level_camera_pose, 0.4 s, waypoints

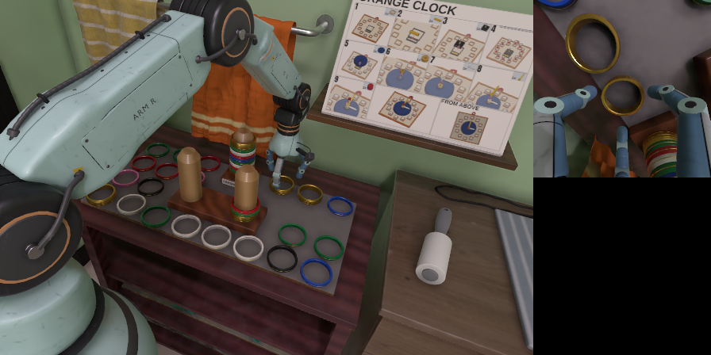R 97 594 775, 2 100 0, -99 2 -15, 81, tips 0 -49 147, 42 24 147, -42 24 147. Base. Camera 1411, 5 62 79, 100 -8 0
R524648444502600500401502485081t500500500i500500500m500500500 B500500500

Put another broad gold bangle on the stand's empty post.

R524651444503600500401503485082t500501500i499500500m501499500
